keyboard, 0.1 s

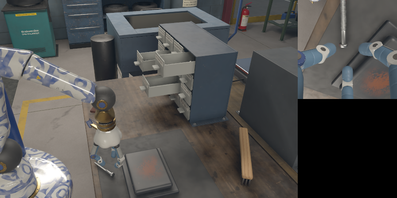R -129 659 654, 2 100 0, 94 -2 33, 39, tips 0 -28 146, 24 14 147, -24 14 147. Camera 729, 0 53 85, 100 0 0

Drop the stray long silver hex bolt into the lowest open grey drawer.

> f2 s2 x1
